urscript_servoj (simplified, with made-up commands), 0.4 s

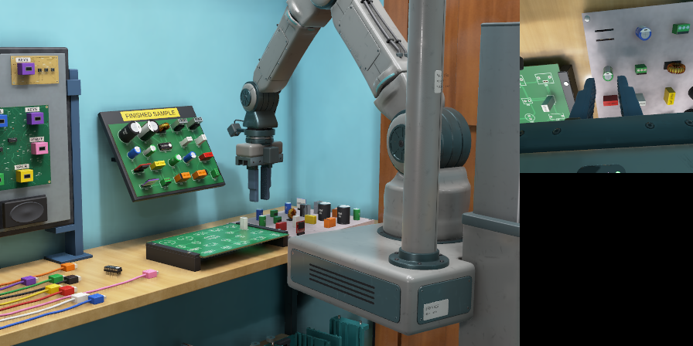R joints 1 37 1 100 -1 43 -14, 583 -3 73, -1 0 -100, 25 -97 0, 27. Torso joints 510. Base. Camera -937 1014 407, 82 -55 -15, -56 -83 0
servoj([0.0259, 0.6484, 0.0256, 1.7480, -0.0196, 0.7520, -0.2421])
rq_move(193)
set_torso([0.510])
set_base([0.000, 0.000, 0.0000])

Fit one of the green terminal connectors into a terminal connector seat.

servoj([0.1466, 0.8012, 0.0236, 1.4890, -0.0227, 0.8557, -0.3657])
set_base([0.000, 0.000, 0.0003])
